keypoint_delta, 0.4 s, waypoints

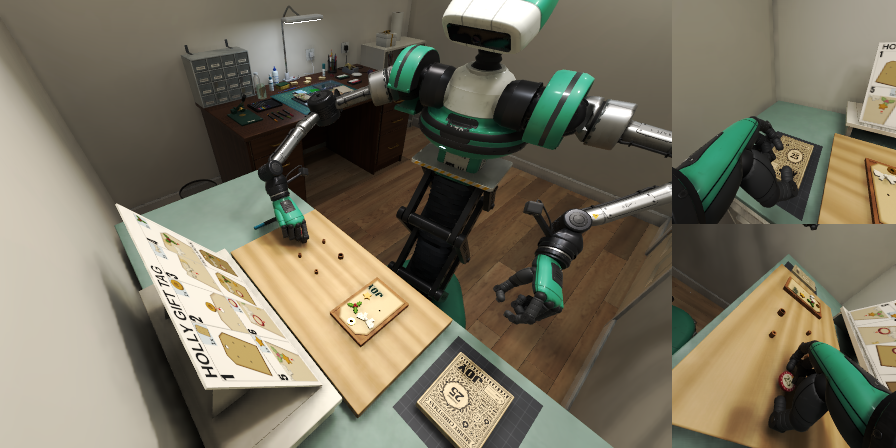R -119 669 681, 1 100 -5, 56 -5 -82, 25, tips 16 19 107, 16 75 108, 6 43 74, -10 40 66, -21 39 60. L 326 523 330, -65 76 -10, 8 20 98, 14, tips 17 -26 106, 17 -68 108, 7 -43 74, -10 -40 66, -21 -39 60. Base. Camera 1543, 0 67 74, 100 0 0

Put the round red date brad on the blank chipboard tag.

R500492500497501503502500496t501500500i499501500m500500500r500500500l500500500 L500500500500501504499499495t500501501m500500500r500500500l500500500 B500500500
